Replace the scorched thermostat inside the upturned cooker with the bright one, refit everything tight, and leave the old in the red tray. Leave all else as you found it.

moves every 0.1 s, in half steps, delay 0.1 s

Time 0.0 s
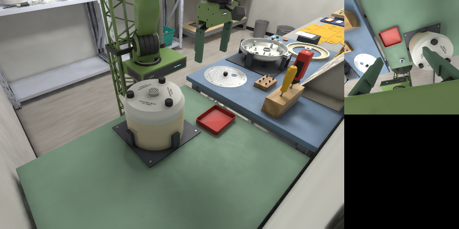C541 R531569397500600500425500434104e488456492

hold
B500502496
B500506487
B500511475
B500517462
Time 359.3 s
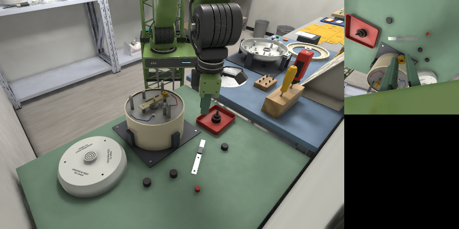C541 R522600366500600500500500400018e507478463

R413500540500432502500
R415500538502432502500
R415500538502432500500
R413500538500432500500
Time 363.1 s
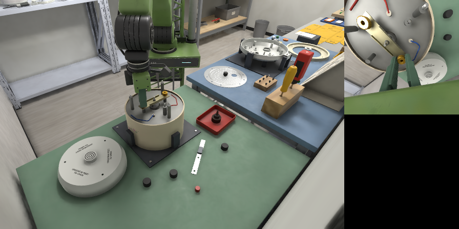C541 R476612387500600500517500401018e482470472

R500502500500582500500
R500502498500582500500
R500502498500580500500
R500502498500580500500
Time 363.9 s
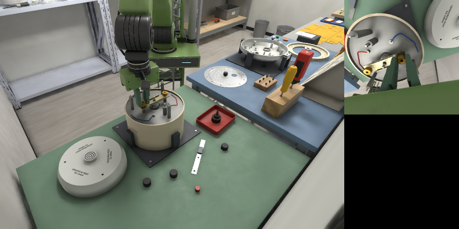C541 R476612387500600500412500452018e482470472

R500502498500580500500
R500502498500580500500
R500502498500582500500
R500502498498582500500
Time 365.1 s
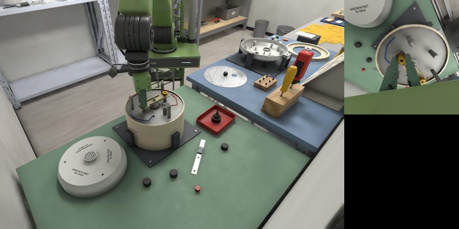C541 R476612387500600500479500598018e482470472

R500502500500582500500
R500502500500582500500
R500502500500580500500
R498502500500580500500
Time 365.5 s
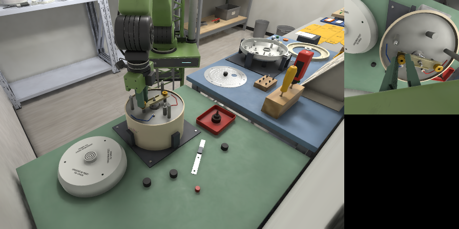C541 R476612387500600500539500592018e482470472

R500502500500582500500
R500502500500582500500
R500502500500582500500
R500502500500582500500
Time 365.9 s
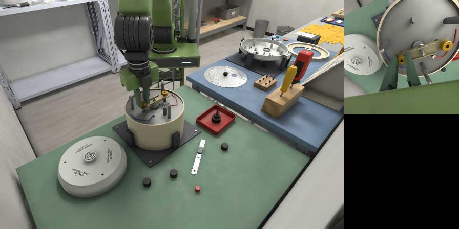C541 R476612387500600500585500552018e482470472

R500502500500562500500
R500502500500530500500
hold
hold
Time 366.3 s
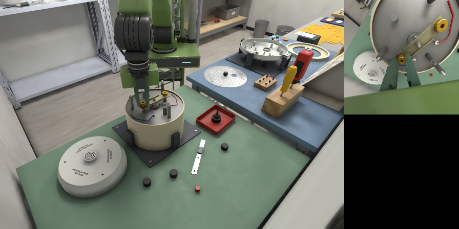C541 R476612387500600500598500518018e482470472

R500502500500486500510
R500500500500472500507
R500500500500448500500
R500498500500428500500
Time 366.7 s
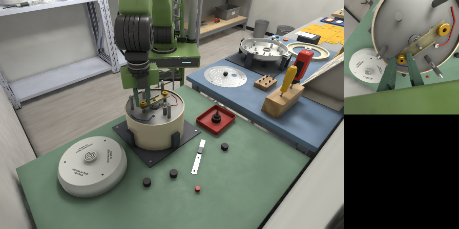C541 R476612387500600500595500532025e482470472

R500498500500418500500
R500500500500418500500
R500500500500418500500
R500500500500418500500
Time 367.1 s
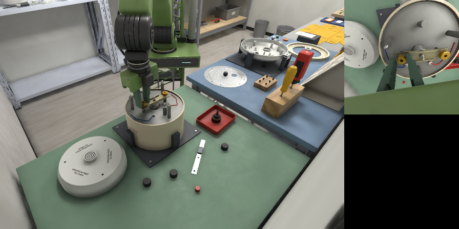C541 R476612387500600500559500581025e482470472

R500500500500418500500
R500500498500418500500
R500500500500418500500
R500500500500418500500
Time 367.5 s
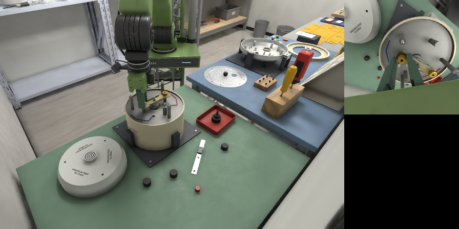C541 R476612387500600500501500600025e482470472

R500500500500418500500
R500500500500420500500
R500500500500422500500
R500500500500422500500
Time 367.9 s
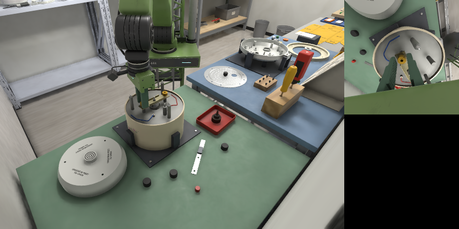C541 R476612387500600500443500582025e482470472

R500500500500420500500
R500500500500420500500
R500500500500422500500
R500500500500422500500
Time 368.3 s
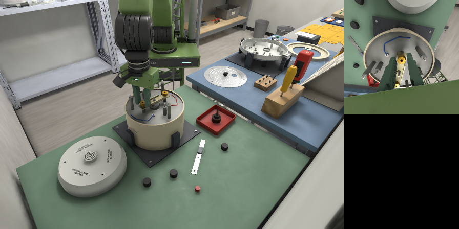C541 R476612387500600500406500535025e482470472

R500500500500420500500
R500500500500418500500
R500500500500418500500
R500500500500418500500
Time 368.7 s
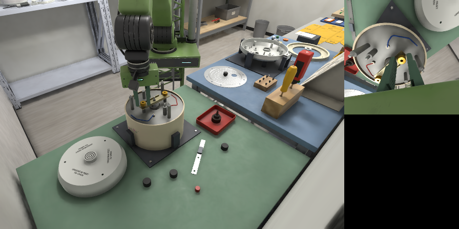C541 R476612387500600500403500475025e482470472

R500500500500418500500
R500500500500418500500
R500500500500418500500
R500500500500418500500
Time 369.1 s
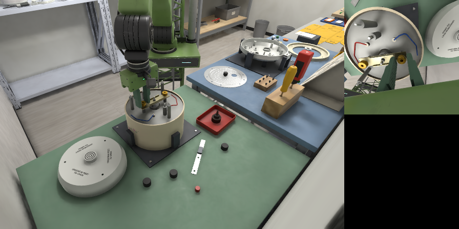C541 R476612387500600500436500423025e482470472

R500500500500418500500
R498500500500418500500
R500500500500418502500
R500500500500418500500
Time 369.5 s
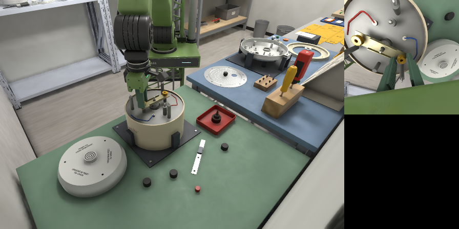C541 R476612387500600500493500400025e481470472

R500500500500418500500
R498500500500418500500
R502500500500418500500
R500500500500418500500
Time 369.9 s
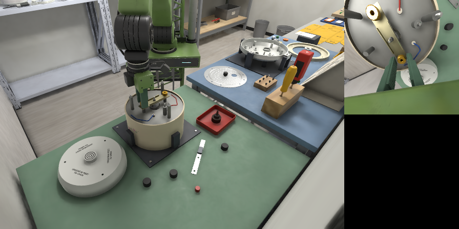C541 R476612387500600500553500415025e482470472

R500500500500418500500
R500500500500418500500
R500500500500432500500
R500500500500464500500
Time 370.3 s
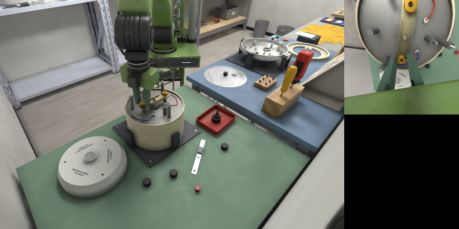C541 R476612387500600500592500461025e482470472

hold
hold
R500500500500500500484
hold
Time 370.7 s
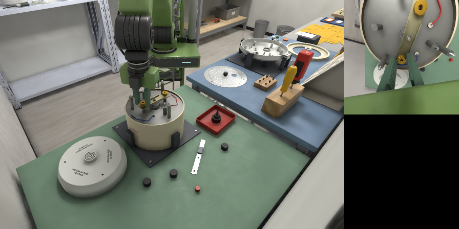C541 R476612387500600500595500470025e482470472

hold
hold
hold
hold
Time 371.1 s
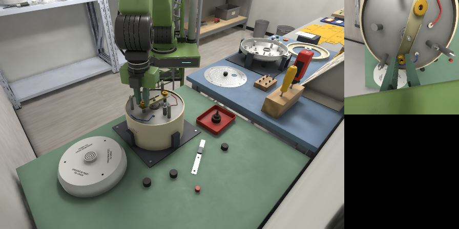C541 R476612387500600500596500470017e482470472

R500500500500502500500
R500500500500528500500
R500500500500560500500
R500500500500578500500
R500500500500582500500
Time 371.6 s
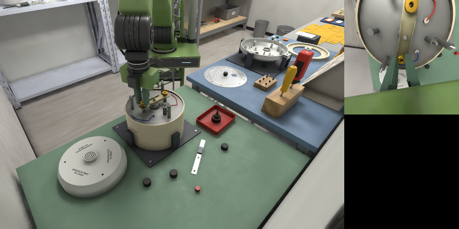C541 R476612387500600500587500450017e482470472

R500500500500580500500
R500500500500580500500
R500500500500582500500
R500500500500582500500
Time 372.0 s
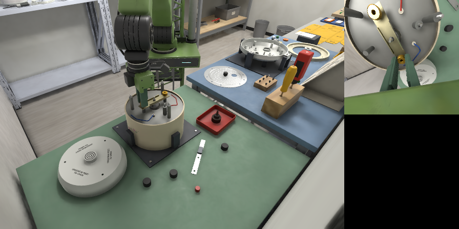C541 R476612387500600500542500409017e482470472

R500500500500582500500
R500500500500580500500
R500500500500580500500
R500500500500582500500
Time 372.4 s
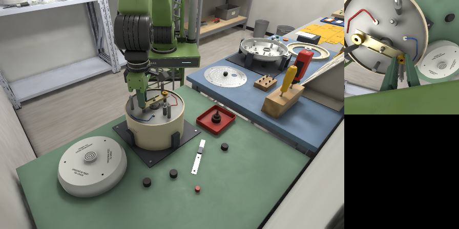C541 R476612387500600500481500402017e482470472

R500500500500582500500
R500500500500580500500
R500500500500580500500
R500500500500582500500
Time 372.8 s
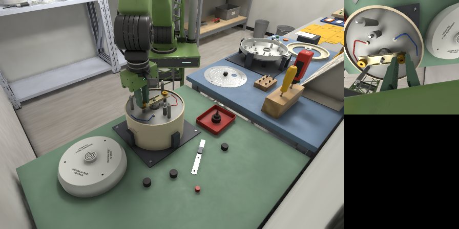C541 R476612387500600500428500431017e482470472

R500500500500582500500
R500500500500582500500
R500500500500582500500
R500500500500580500500
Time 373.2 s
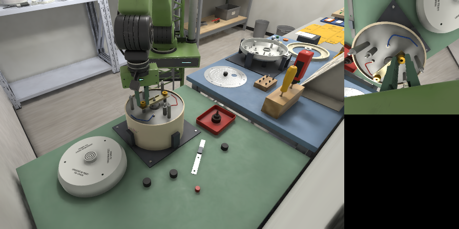C541 R476612387500600500401500486017e482470472

R500500500500580500500
R500500500500582500500
R500500500500582500500
R500500500500580500500
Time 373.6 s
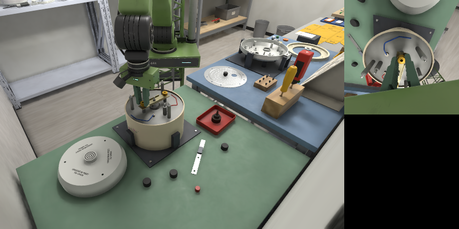C541 R476612387500600500411500546017e482470472

R500500500500580500500
R500500500500582500500
R500500500500582500500
R500500500500582500500
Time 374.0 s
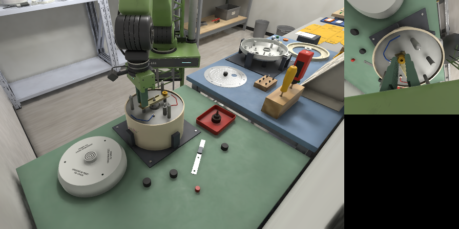C541 R476612387500600500454500589017e482470472

R500500500500582500500
R500500500500580500500
R500500500500580500500
R500500500500582500500
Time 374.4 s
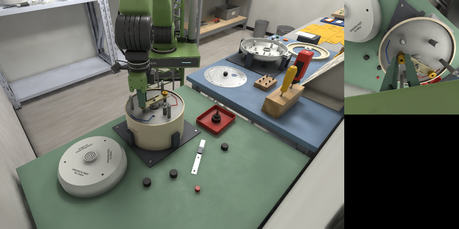C541 R476612387500600500514500599017e482470472

R500500500500582500500
R500500500500580500500
R500500500500580500500
R500500500500582500500
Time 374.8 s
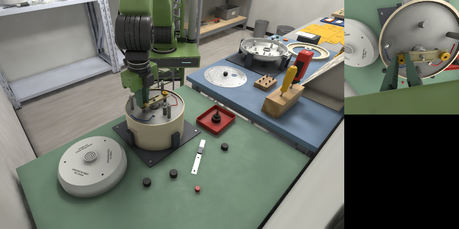C541 R476612387500600500569500573017e482470472

R500500500500582500500
R500500500500568500500
R500500500500536500500
hold
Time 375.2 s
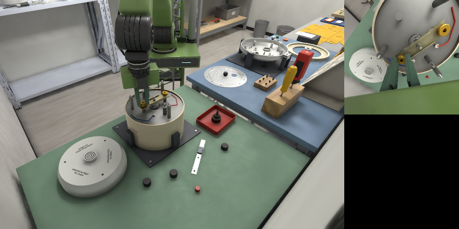C541 R476612387500600500597500523017e482470472

R500500500500502500500
hold
hold
R500500500500488500510
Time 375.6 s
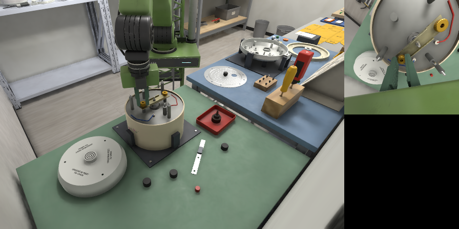C541 R476612387500600500598500518017e482470472

R500500500500472500508
R500500500500450500500
R500500500500428500500
R500500500500420500500
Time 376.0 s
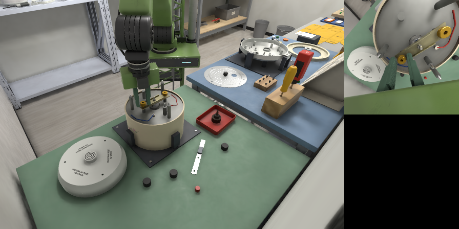C541 R476612387500600500592500539025e482470472

R500500500500418500500
R500498500500418500500
R500498500500418500500
R500500500500418500500
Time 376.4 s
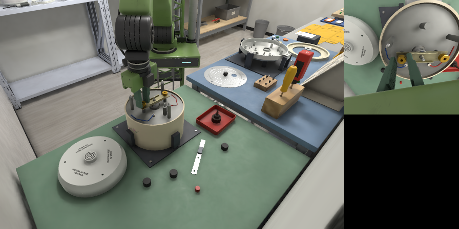C541 R476612387500600500553500585025e482470472

R500502500500418500500
R500500500500418500500
R500500500500418500500
R500500500500418500500
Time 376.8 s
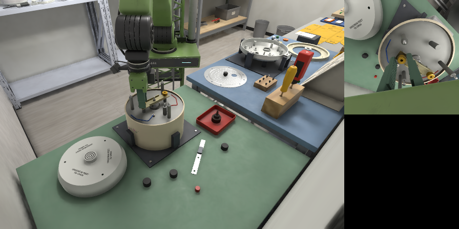C541 R476612387500600500493500600025e482470472

R500500500502420500500
R500500500502422500500
R500500500500422500500
R500500500500420500500
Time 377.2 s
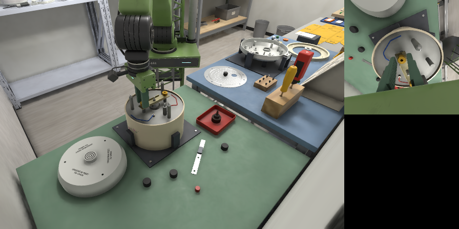C541 R476612387500600500437500578025e482470472

R500500500500420500500
R500500500500422500500
R500500500500422500500
R500500500500420500500
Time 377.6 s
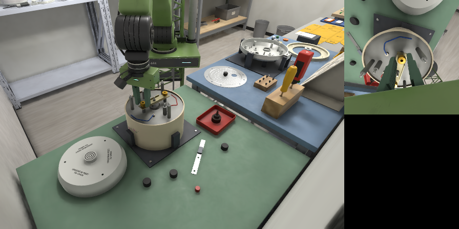C541 R476612387500600500404500528025e482470472

R500500500500418500500
R500500500500418500500
R500500500500418500500
R500500500500418500500
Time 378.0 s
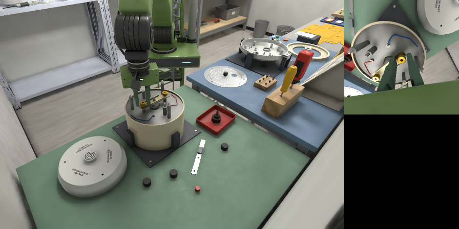C541 R476612387500600500405500467025e482470472

R500500500500418500500
R500500500500418500500
R500500500500418500500
R500500500500418500500
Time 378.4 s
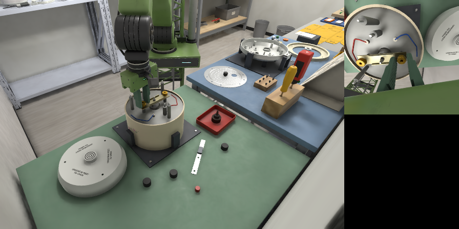C541 R476612387500600500442500418025e482470472

R500500500500418500500
R500500500500418500500
R500500500500418500500
R500502500500418500500
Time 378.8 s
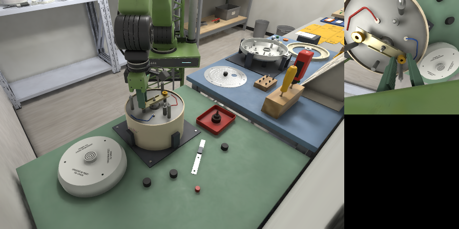C541 R476612387500600500501500400025e482470472

R500500500500418500500
R500498500500418500500
R500500500500418500500
R500500500500418500500
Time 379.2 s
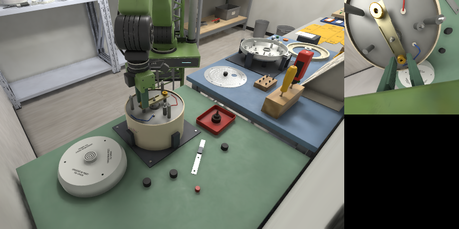C541 R476612387500600500560500420025e482470472

R500500500500418500500
R500500500500432500500
R500500500500464500500
hold
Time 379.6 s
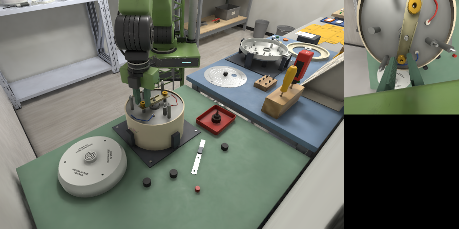C541 R476612387500600500594500466025e482470472

hold
R498500500500500500484
hold
R500500500
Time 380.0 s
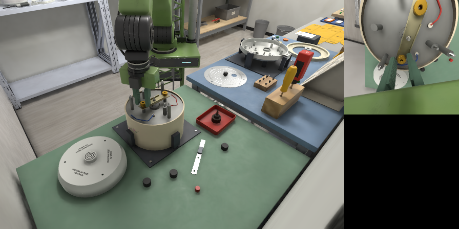C541 R476612387500600500595500470025e482470472

hold
hold
hold
R500500500500502500500
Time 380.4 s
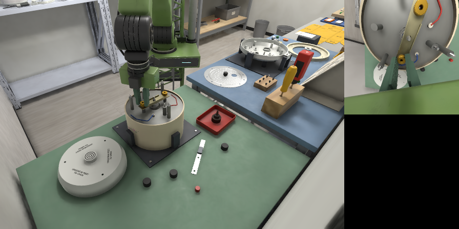C541 R476612387500600500596500470018e482470472

R500500500500528500500
R500500500500560500500
R502500500500578500500
R502500500500582500500
